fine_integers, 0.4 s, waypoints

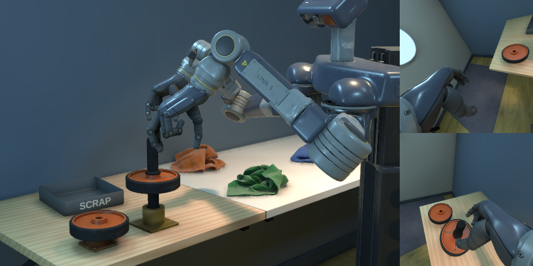R 499 -211 334, 10 38 -92, 98 -20 2, 42, tips 15 7 125, 15 85 126, 6 44 74, -10 40 67, -21 39 60. L 485 283 362, -3 -10 -99, -100 6 2, 63, tips 15 -8 124, 24 -85 125, 6 -85 125, -10 -41 66, -21 -39 60. Base. Camera 566 1547 647, -10 -97 -20, -99 10 0
49941,-21136,33442,-22179,-18131,-4759,4217,1531,723,12468,1501,8502,12560,600,4378,7426,-964,3961,6665,-2144,3885,5956,48530,28340,36220,20898,-22182,828,6262,1527,-759,12429,2403,-8540,12544,583,-8502,12533,-970,-4051,6598,-2121,-3903,5969,0,0,0

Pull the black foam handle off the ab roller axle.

50414,-27203,26037,-21186,-16674,-6622,3680,1450,1118,12461,1501,8182,12556,600,4382,7443,-964,4087,6637,-2153,3916,5997,50299,18536,33479,19128,-22052,1962,4593,1523,-1425,12429,2400,-7977,12539,582,-8072,12534,-970,-3951,6598,-2121,-3903,5869,-1,1,4
